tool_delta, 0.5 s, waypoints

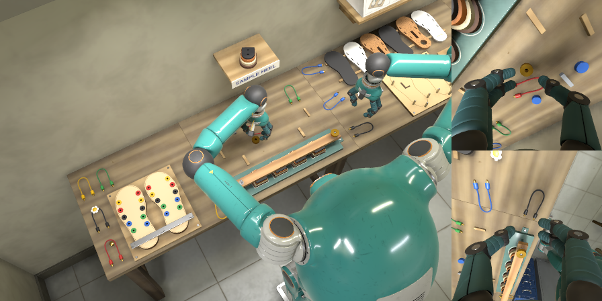R 400 1331 859, 1 100 0, 73 0 -68, 38, tips 0 -28 146, 12 27 147, -12 27 147. L 30 1412 814, 0 100 0, -95 0 30, 37, tips 0 28 145, 12 -26 146, -12 -26 146. Base. Camera 1475, -5 88 47, 100 6 0

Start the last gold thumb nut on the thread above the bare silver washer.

R500500500500500500501t500500500i500500500m500500500 L499501540501499500500t500500500i500500500m500500500 B500500500
